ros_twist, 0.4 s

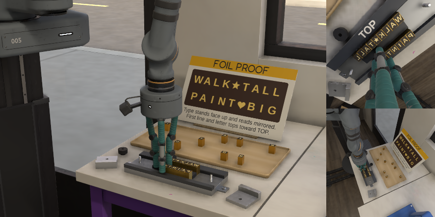R 419 222 39, 0 1 -100, 92 39 1, 20. Camera 1333 -431 587, -77 55 -34, 58 81 -1

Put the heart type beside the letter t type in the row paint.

twist: {linear: {x: 0.000, y: 0.000, z: 0.000}, angular: {x: 0.00, y: 0.00, z: 0.00}}
gripper: {position: 0.035}
